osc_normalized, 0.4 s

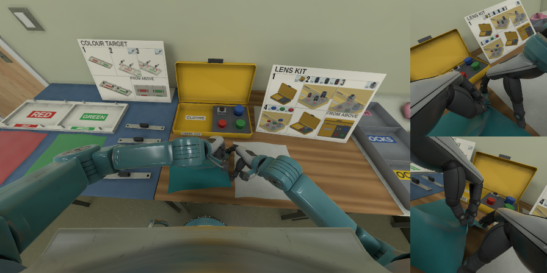R 363 -100 42, -3 42 -91, 100 4 -1, 96, tips 15 -12 123, 21 106 124, 4 106 125. L 373 -64 82, -11 -32 -94, -96 29 2, 0, tips 14 -37 124, 21 -49 125, 5 -49 124. Base. Head 0 55. Camera 139 0 555, 57 0 -82, 0 -100 0

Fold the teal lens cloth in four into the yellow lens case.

[0.001, 0.049, -0.051, 0.000, 0.000, 0.000, -1.00, 0.000, 0.000, 0.000, 0.000, 0.000, 0.000, 0.000, 0.000, 0.000, 0.000, 0.000, 0.000, 0.000, 0.000, 0.000, 1.00, 0.000, 0.000, 0.000, 0.000, 0.000, 0.000, 0.000, 0.000, 0.000, 0.000, 0.000, 0.000, 0.000, 0.000]
